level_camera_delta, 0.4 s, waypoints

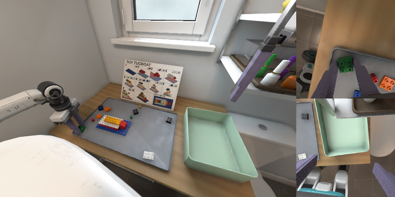R 281 156 161, 0 100 0, 85 0 -52, 128. L -385 485 320, 0 100 0, -6 0 100, 37. Base. Head 31 40. Camera 515, 0 64 77, 100 0 0

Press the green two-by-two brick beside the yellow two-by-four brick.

R500500500 L500507500500500500481
